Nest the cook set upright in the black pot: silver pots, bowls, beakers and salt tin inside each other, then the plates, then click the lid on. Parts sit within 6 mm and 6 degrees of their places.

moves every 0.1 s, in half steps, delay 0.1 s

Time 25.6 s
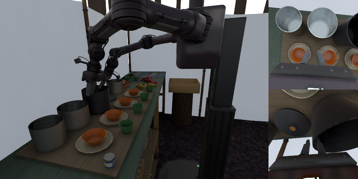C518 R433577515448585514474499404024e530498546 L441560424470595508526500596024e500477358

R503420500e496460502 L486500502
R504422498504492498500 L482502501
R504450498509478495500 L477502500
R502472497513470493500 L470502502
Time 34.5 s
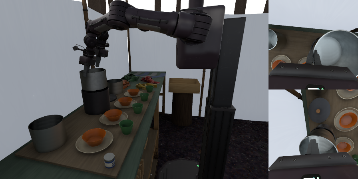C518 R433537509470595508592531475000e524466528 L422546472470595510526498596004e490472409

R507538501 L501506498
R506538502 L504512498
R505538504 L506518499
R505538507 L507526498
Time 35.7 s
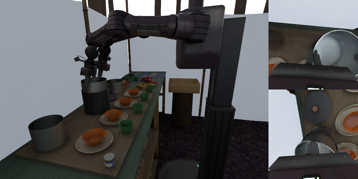C518 R433561510470595506592531475000e523477532 L422563472470595510527498596004e489481408

hold
hold
R507508523 L494506478496498502512
R507516523 L496514476
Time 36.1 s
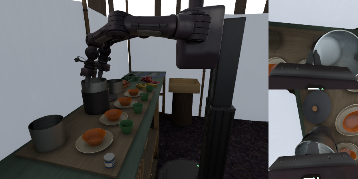C518 R433562510470595506592531475000e523478532 L422563472470595510527498596004e489481407

R507518523 L496518476497498500500
R508520522506502499500 L496518476
R507520513 L499520482
R506520512 L499524482
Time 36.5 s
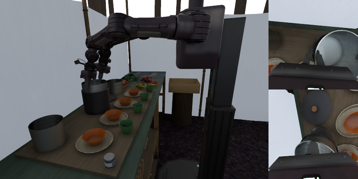C518 R433566511470595506592531476000e522480532 L422567471470595510527499596017e489483408

R506524512 L498526483
R505528514 L498528486e502516517
R505536514 L498538486e502518520
R507544513 L500546484
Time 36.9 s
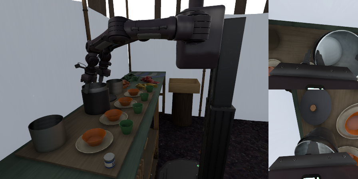C518 R433572510470595506592531476000e522484531 L421573470470595510527498596017e489486408

R506546512 L500548484
R506544512 L500546484
R506536515 L500538484
R506526515 L500528487
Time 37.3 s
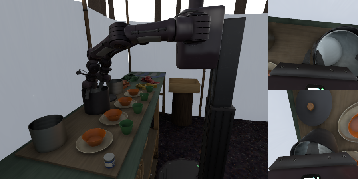C518 R433583510470595506592531476000e521490529 L421584470470595510527498596017e489492410

R507516513 L501518486
R506508512 L500508484
R505504507 L500504490
R503504502 L502502497
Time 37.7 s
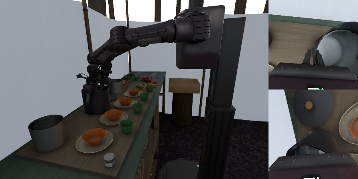C518 R433587510470595507592531476000e521493528 L422588470470595510527498596017e489494411

R502504494 L503502502
R501502488 L503502505
hold
hold
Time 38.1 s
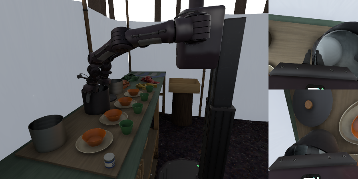C518 R433588509470595508592531475000e520494525 L421589471470595509526499597016e490495414

hold
R504496498
hold
L502498497
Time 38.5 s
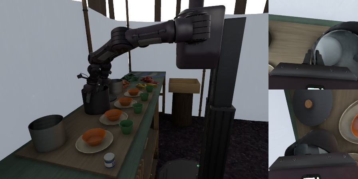C518 R433588508470595508592531475000e520494525 L422589471470595508526500597016e490495414

hold
L505498497
hold
L504498498
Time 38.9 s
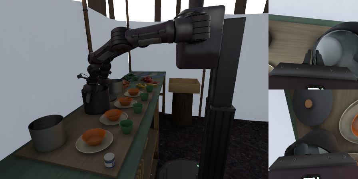C518 R432588508470595508592531475000e520494525 L422589471470595508526500597016e490495413

R504494501500500500524 L503496500
R504478501 L504484498
R504456501e501474498 L504468498
R504428501e498456506 L506446499
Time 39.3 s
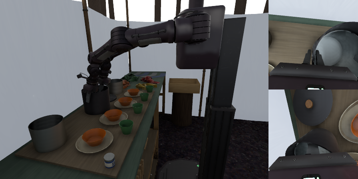C518 R432587508470595508592531475000e520492525 L421588471470595508526500597016e490494413

R506408502499502502500 L506430499
R510418513496514502500 L505428497498506499500e500462500
R512438527493528502500 L504436498497512500500e502460507
R515468545490534503500 L504454501493518502500e503474510
